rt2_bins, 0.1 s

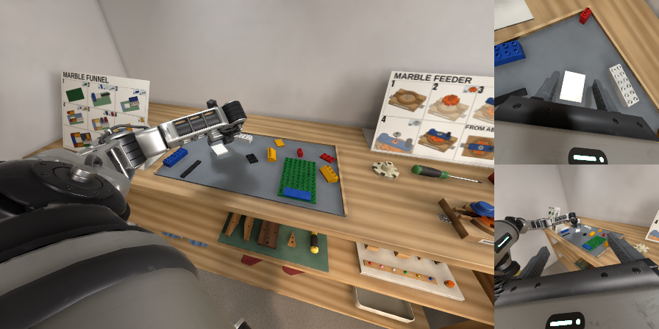R 370 -212 1134, 18 98 -10, 98 -18 1, 110. L 470 545 857, 18 63 -75, 96 -27 0, 62. Base. Head 43 40. Camera 102 58 1238, 56 52 -64, 68 -74 0

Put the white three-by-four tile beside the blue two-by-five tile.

0 128 128 128 128 128 128 0 128 128 124 128 128 128 110 128 128 128 128 128
